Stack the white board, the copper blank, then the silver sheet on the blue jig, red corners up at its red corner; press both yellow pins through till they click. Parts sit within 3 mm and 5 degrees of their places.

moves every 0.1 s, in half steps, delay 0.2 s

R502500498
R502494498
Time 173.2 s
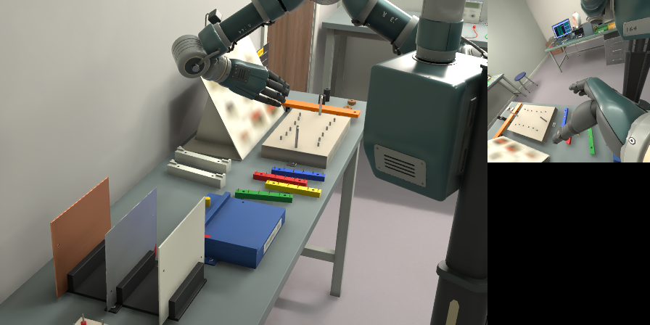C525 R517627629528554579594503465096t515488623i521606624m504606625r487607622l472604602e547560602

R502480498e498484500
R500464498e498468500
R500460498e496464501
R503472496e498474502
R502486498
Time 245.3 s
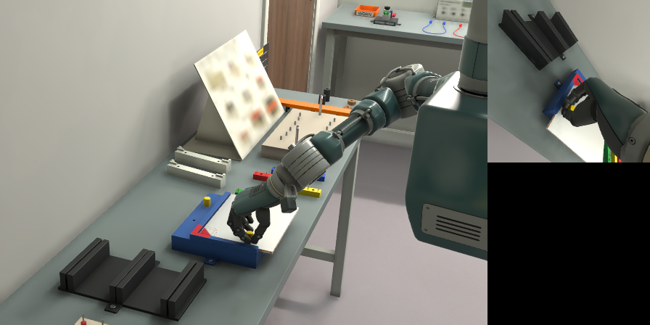C525 R513688557504598517402501518004t516539624i521551624m504564627r487552622l473554609e595617599

Rt500491501i500515501m500506499r501510500l500509500
Rt499491500i500518501m500502499r501508499
Rt499494500i500515501m500498499r500508500l500508500
Rt499497500i500508501l500506500
hold
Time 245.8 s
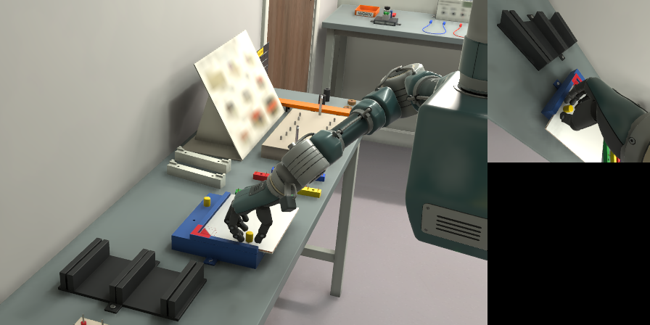C525 R513688558504598517402501518024t516529624i521567624m504569626r488563621l473564609e595617599

Ri501502501
Ri501501501
R501496496i501500501
R501478496i501499501
R499460496
R489462503i500497500
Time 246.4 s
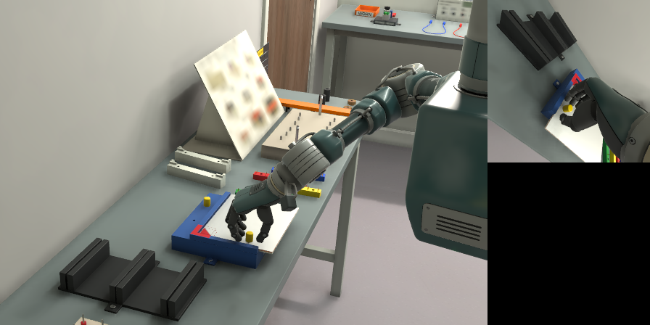C525 R513687558504598517402501518027t515527624i521571626m504567625r487567622l473569609e595617599

R480480509
R475496512
R476502510
R487510504i500499500
R496514499e496500499
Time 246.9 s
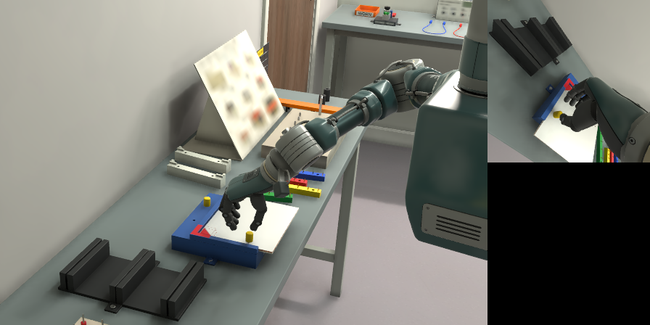C525 R509681560504598517402501518025t515527624i521567626m504567625r487567622l473569609e594614600

R500516497
R501518499
R501524499
R503524500
R503532500t502501501
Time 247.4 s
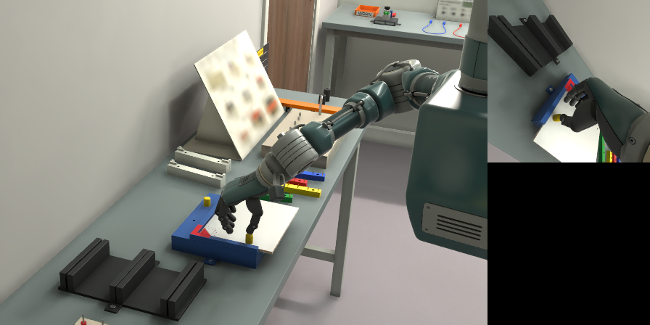C525 R508684560504598517402501518026t514526624i521567626m504567625r487567622l473569609e592615599

R503538503
R504538504t505502501
hold
Rt508502501
hold
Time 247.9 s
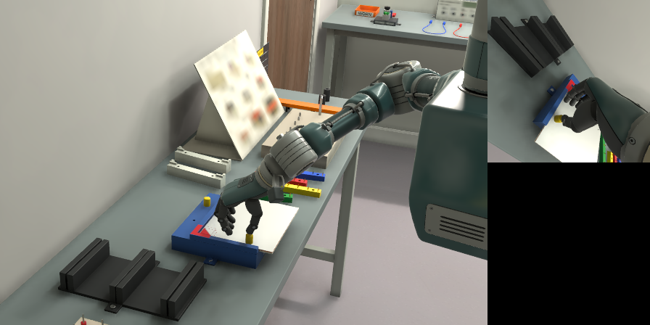C525 R507684559505598517402501518026t511526624i521567626m504567625r487567622l473569609e591615599

R504534507t509503502
R506514506t510503502
R504492504499500501500
R494472506499494499500t509501501
R482456510496484496500t506500500
R465460527494474492500t497499499
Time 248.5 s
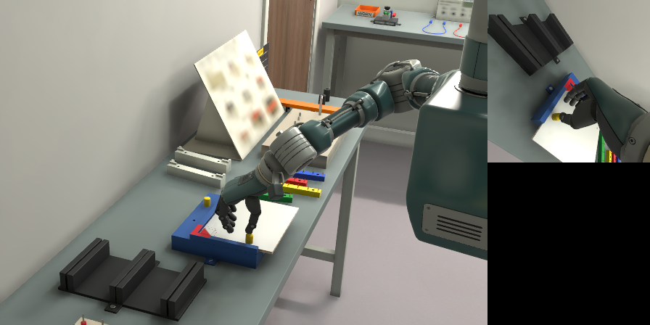C525 R508683561506598517402503517023t519529626i521567626m504567625r487567622l473569609e592614599

R450476546493468490500t494498499e487462504
R439490560491464492500e477468500
R438498570491464497500e479478499
R446502576496462504500
R459502577497462509500
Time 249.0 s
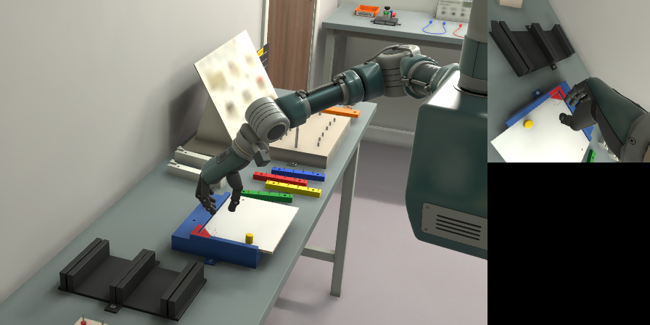C525 R496677571510599512401511491025t516527625i521567626m504567625r487567622l473569609e590606600

R472500578500462511500
R486504578503464514500
R500510572506466514500
R508516564506470511500
R509514542506478508500
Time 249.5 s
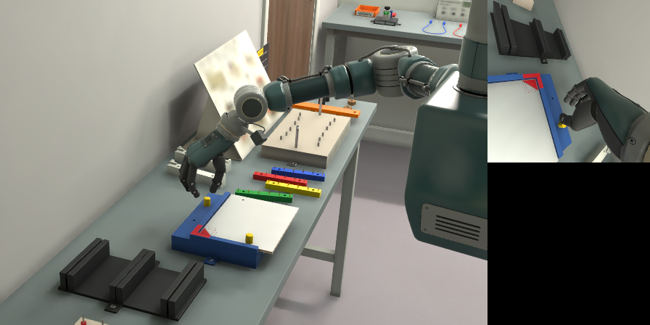C525 R487678592498599512408503460025t515527625i521567626m504567625r487567622l473569609e588606600

R506510523504486504500
R503504508
R501502501
hold
hold
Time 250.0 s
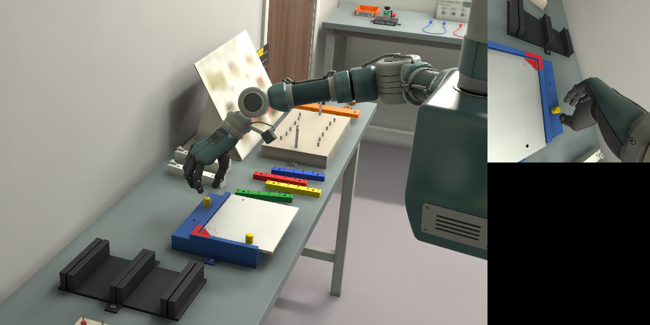C525 R488681601491599514415500448025t515527625i521567626m504567625r487567622l473569609e590611600

hold
R503514494501498499500
R504530493
R504536493501498499500
R501528496
R501520496
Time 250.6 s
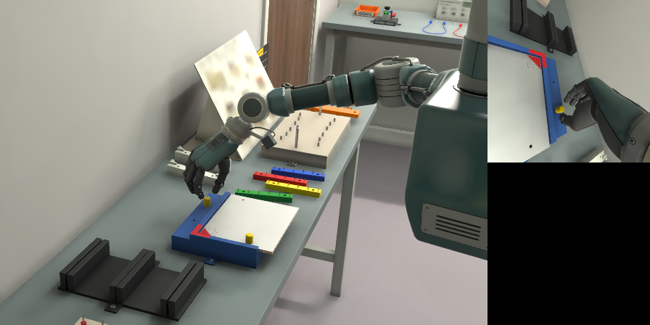C525 R489685600492599515415501447025t515527625i521567626m504567625r487567622l473569609e590612599

R501514496
R501508496
hold
hold
hold
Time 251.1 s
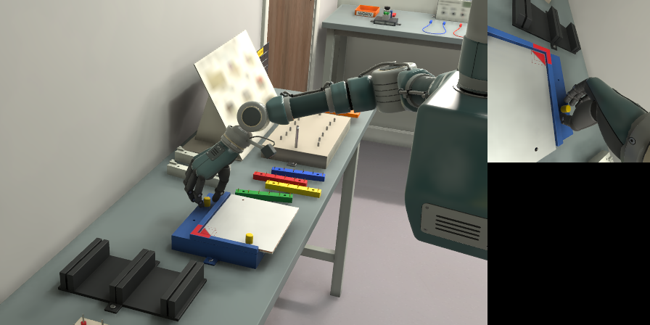C525 R489689600492599515415501447025t515527625i521567626m504567625r487567622l473569609e589615598

Rt500506500i500494500m500495500r500494500l499495500
hold
Rt500505500i500493500m500495500r500494500l500495500
Rt500505500i500493500m500495500r500494500l500494500
Rt500505500i500493500m500495500r500494500l500494500
Rt500500499i500498499m500495500r500494500l500494500
R501500499t500502499i499497499m500499500r500494500l500494500
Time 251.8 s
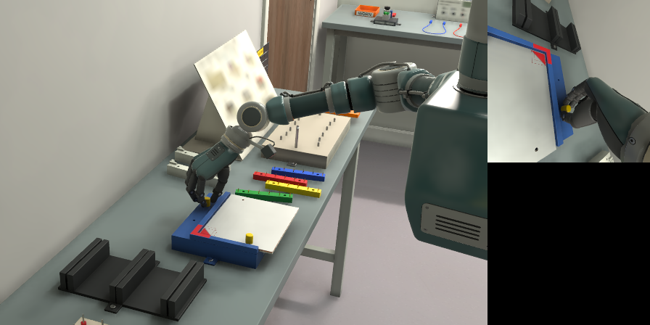C525 R489690600492599515415501447012t515533625i521559626m504561625r487560622l472563609e589615598

Rt500508498i499494498l500494500
Rt501513497i499492498m500499499
Rt501511498
Rt501510497m501497498
hold
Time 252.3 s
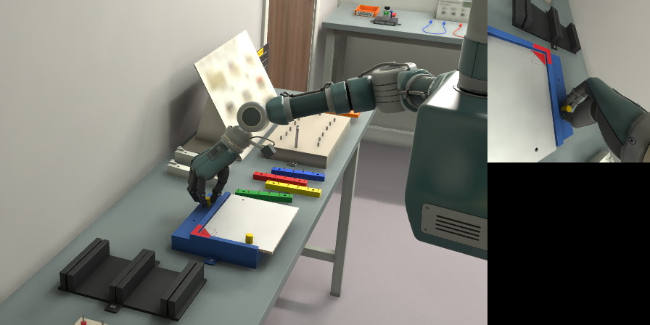C525 R489690600492599515415501447009t515534625i521557626m504559626r487552622l472553609e589615598

hold
R500488497m500497499e499490501
R500478497t500510497i500492497
R500468497
R503468497t501511497
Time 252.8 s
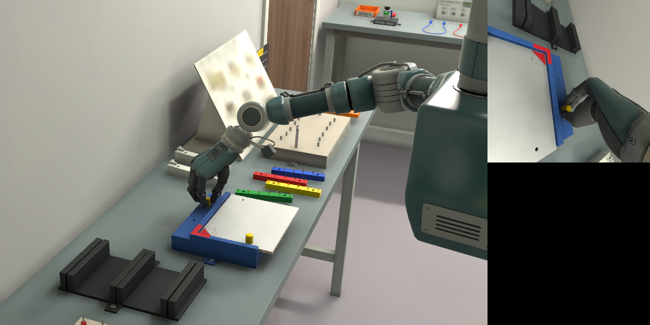C525 R489689600492599515415501447008t515535625i521557626m504559625r487551622l472553609e589614599

R503460497
R507454498t502512496i499492497m500496498
R531456505500502500500
R562468513500504500500
R588480518500506500500
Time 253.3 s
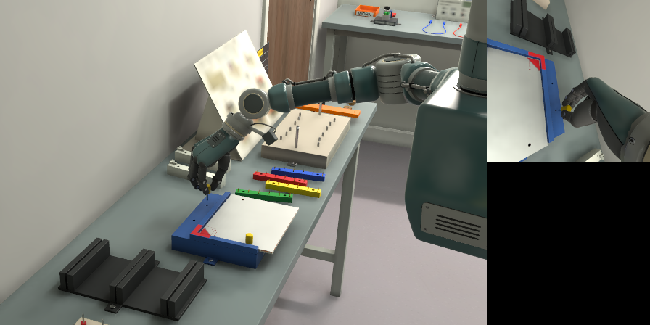C525 R489680600492599515415501447007t515535624i522556626m504559625r487551622l472553609e591610600

R592490520499508501500e585480510
R570506514
R540518508
R516516501
R504506499
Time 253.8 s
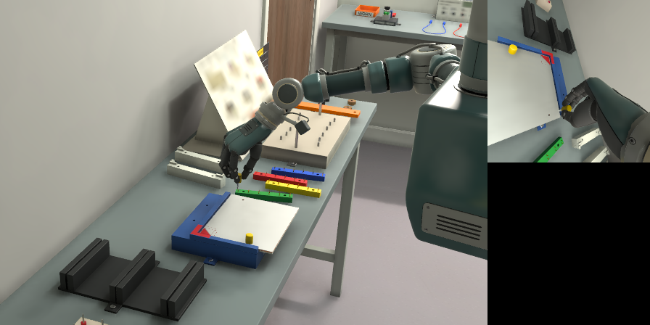C525 R508676605492599515413500451007t515535624i522556626m504559625r487551622l472553609e610605603

hold
hold
R501504496
R500510497
hold
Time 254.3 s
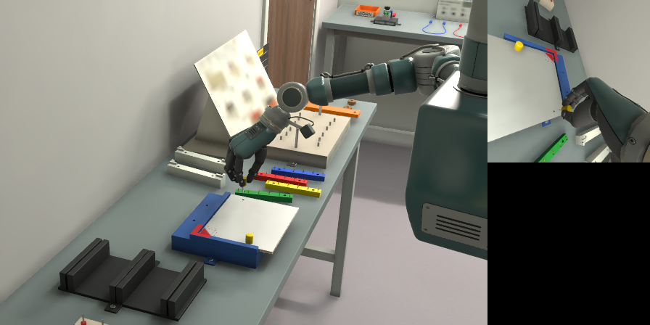C525 R510678605492599515413500451007t515535624i522556626m504559625r487551622l472553609e611606603

hold
hold
R503498497
hold
hold
hold
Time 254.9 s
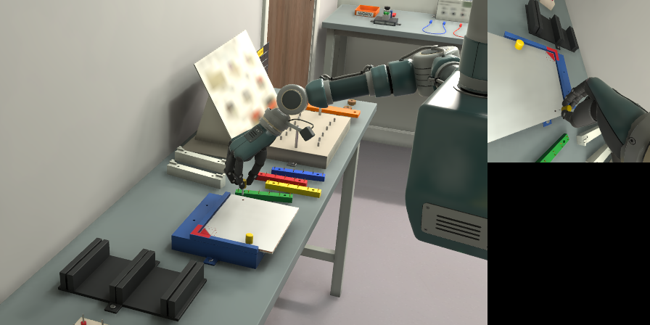C525 R510680605492599515413500451007t515535624i522556626m504559625r487551622l472553609e611606603

R501504496
R503508494
R504510496t503512497m501495498
R504510496
R501508496
R500508497
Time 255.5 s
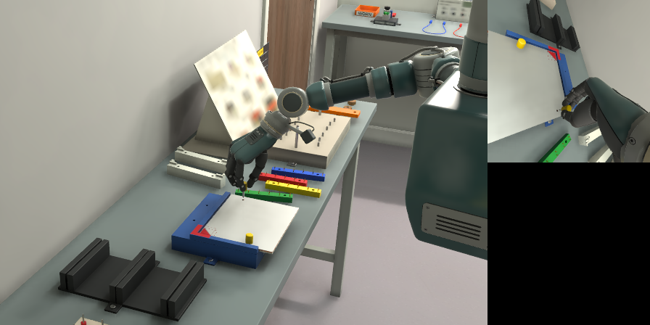C525 R510682605492599515413500451007t515535625i522556626m504559625r487551622l472553609e611607603

R500508497
R501508499
hold
hold
R501500496
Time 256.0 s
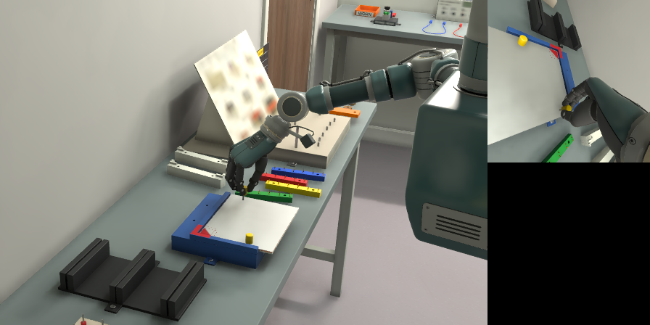C525 R510684605492599515413500451007t516535625i522556626m504559625r487551622l472553609e610608602

hold
hold
hold
R501502499t503519493i498489496m500493497
R501508499t504528488i498484494m500491496
R503510497
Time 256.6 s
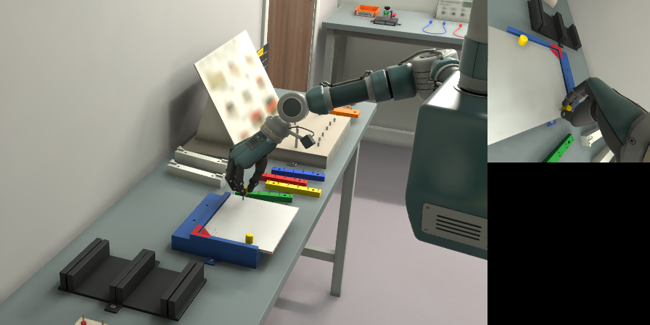C525 R510684605492599515413500451007t516535625i522556626m504559625r487551622l472553609e610608602

R504512499501502499500i498483493m501490495
R503512500m501487494r500499500
R503510500t499520491i498486494l500499500
Rt499522490m501491497
R503506500
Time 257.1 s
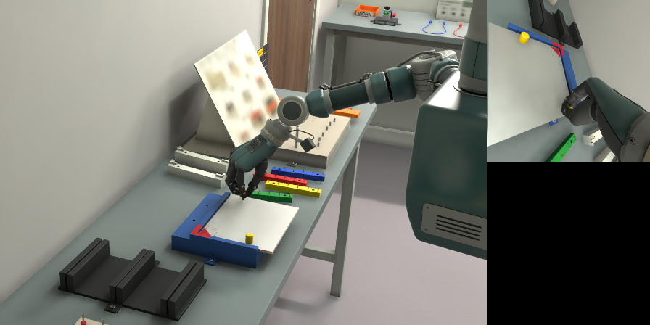C525 R511686605492599515412501452000t519543623i521552625m503559625r487551622l472553609e610609602

Rr500499500
Rm501490496
Rt500517493i500489496m501492497
R503504500t500506498i500496499m500497499
R503502500t500499500i500501500m500501500r500501500l500501500
R503500500t500499500m500501500r500502500l500502500
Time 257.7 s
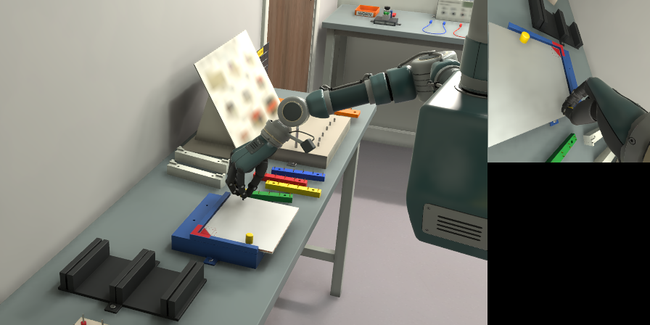C525 R511687605492599515412500452000t519543623i520553626m503560626r487550622l472552609e610609602

R501498501500500500500t500498500i500501500m500502500r500503500l500503500
R500496500t500498500i500502500m500502500r500504500l500503500
R501492499t499493500i499507499m500505499r500508500l500506500
R499476496t497486501i500516500m501508499r500516500l500514500
R494462494t497489501i501515499m501505499r500512500
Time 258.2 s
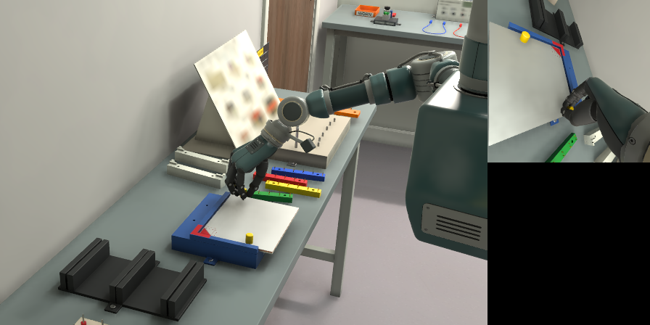C525 R511687605492599515413501452005t519540623i520556626m503564626r487554622l473555609e610609602

R483468492i501507500m501501500l500509500
R476486488i501499500m500498500
R473500488t499499500m500498500
R479506490
R489510492i500499500m500499500
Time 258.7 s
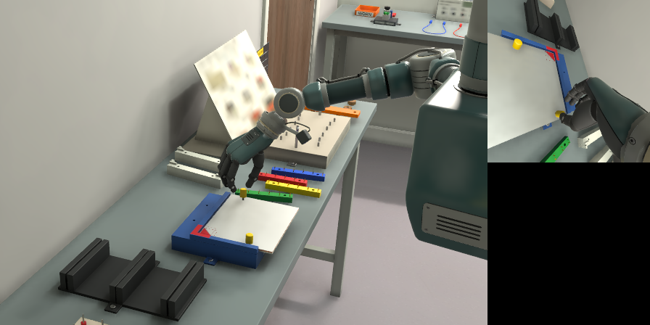C525 R507681604492599515412500452025t516528624i521568625m504568625r487567622l473569609e609608602

R497512494
R500518497
R501524499t500500501
R501530499
R503538500e494510497
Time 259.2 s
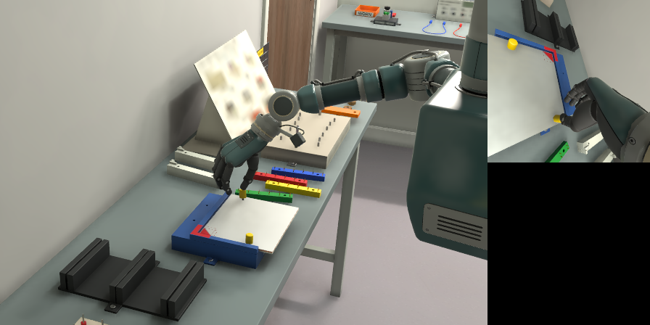C525 R505683603492599515412500452025t515527624i521567625m504567625r487567622l473569609e606609602

R503544500
R503550500
R501552501
R503550503t501501501
hold
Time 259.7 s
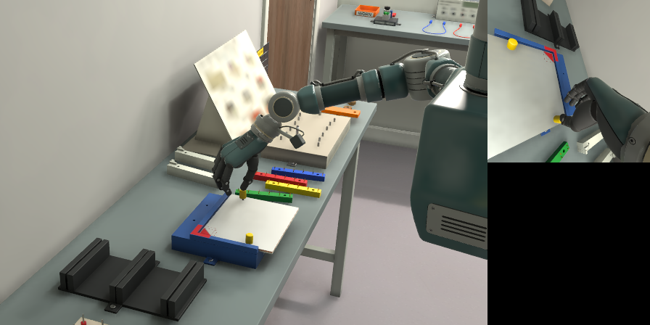C525 R505683603492598516412501453026t515526624i521567625m504567625r487567622l473569609e604609602

R497506500500500500500t498500501i500501500m500501500r500501500l500501500
Rt499498501
Rt501496501
Rt500497500
hold
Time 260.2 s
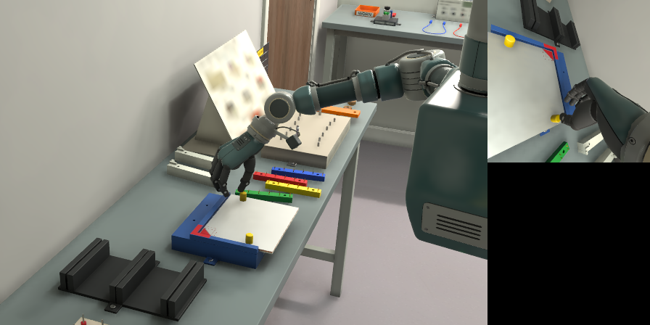C525 R504684604494598517412503453025t515528625i521568625m504568625r487568622l473570609e603609602

R504498496t500496500m500501500r500501500
R506476497
R507452498t500496500
R511432505t500499500
R521426515t500501500
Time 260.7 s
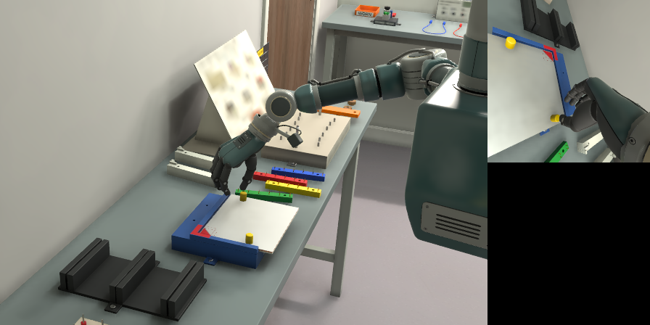C525 R504681604494598516412502452029t515524625i521568625m504568625r487569622l473570609e605608602

R533422526t500502500
R537426530
R530444524
R519464515
R509482506e501488501
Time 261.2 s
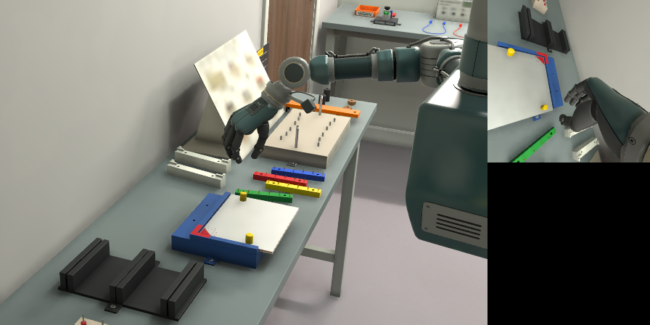C525 R511663610493598516412502453028t515525624i521568625m504569625r487569622l473570609e613602603

hold
hold
hold
hold
hold
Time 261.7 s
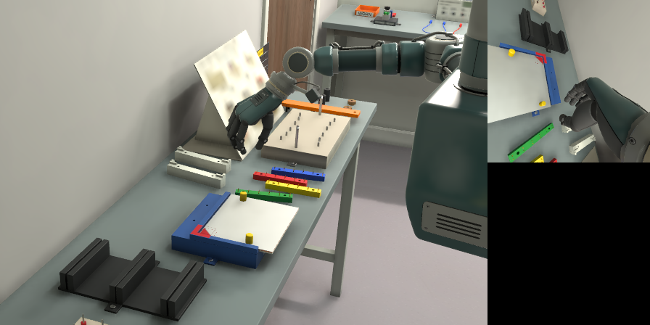C525 R512660611493598516412502452028t515525624i521568625m504569625r487569622l473570609e615599603

hold
hold
hold
hold
hold
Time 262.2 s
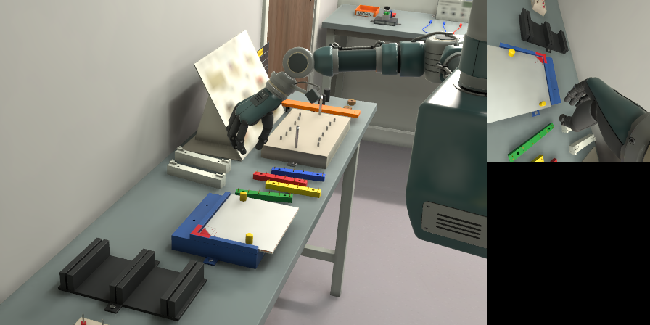C525 R512660611494598516412502452028t515525624i521568625m504569625r487569622l473570609e615599603

done
